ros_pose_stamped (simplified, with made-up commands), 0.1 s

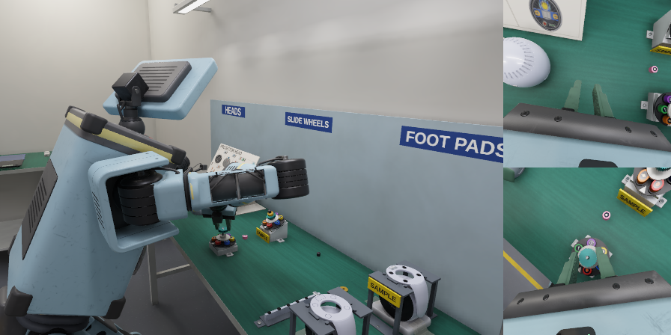R 405 10 91, 34 36 -87, 72 -70 0, 32. L 452 247 94, 49 -8 -87, -16 -99 0, 23. Base. Camera -130 -927 578, 56 79 -24, 82 -57 1
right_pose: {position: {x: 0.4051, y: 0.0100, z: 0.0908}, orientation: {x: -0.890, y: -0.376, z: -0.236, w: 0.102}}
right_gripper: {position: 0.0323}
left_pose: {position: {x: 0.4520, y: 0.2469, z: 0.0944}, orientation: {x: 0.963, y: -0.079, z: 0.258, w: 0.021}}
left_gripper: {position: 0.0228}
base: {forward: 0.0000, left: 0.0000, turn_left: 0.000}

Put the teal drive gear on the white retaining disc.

right_pose: {position: {x: 0.4051, y: 0.0100, z: 0.0792}, orientation: {x: -0.890, y: -0.376, z: -0.236, w: 0.102}}
right_gripper: {position: 0.0263}
left_pose: {position: {x: 0.4519, y: 0.2469, z: 0.0945}, orientation: {x: 0.963, y: -0.079, z: 0.258, w: 0.021}}
